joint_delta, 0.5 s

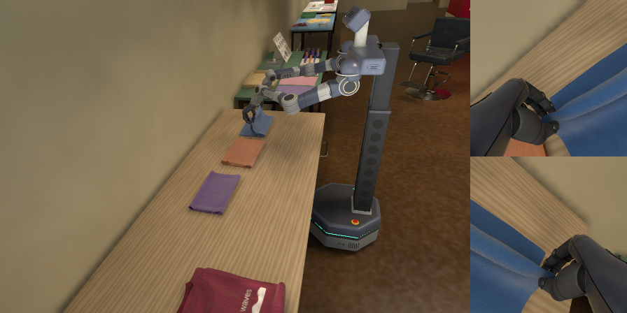R joints 29 70 -78 62 51 -66 34, 653 -179 927, -14 0 -99, 99 0 -14, 4, tips 16 35 124, 21 54 125, 4 54 125, -13 48 122, -28 50 109. L joints 15 74 -82 57 52 -66 46, 654 74 928, -13 0 -99, -99 0 13, 5, tips 16 -35 124, 22 -54 125, 4 -55 125, -13 -50 122, -27 -51 109. Torso joints 622. Base. Camera 145 1799 1801, 30 -79 -54, -95 -30 -9

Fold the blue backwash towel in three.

R418496516331530556431496t501520493i499490496m500495498r500501500l500501500 L417495508315552562414495t502481493i499509496m500505498r500501500l500499500 B500500500
